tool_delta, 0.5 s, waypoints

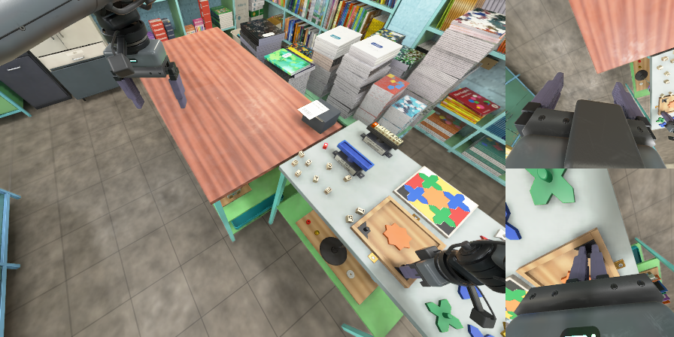R 436 586 31, 0 100 1, -96 0 -28, 10. L -221 289 372, 0 100 0, 100 0 2, 94. Base. Camera 1418, 0 85 53, 100 0 0

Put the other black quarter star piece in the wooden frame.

R501500503500501500518 L500500500 B500500500
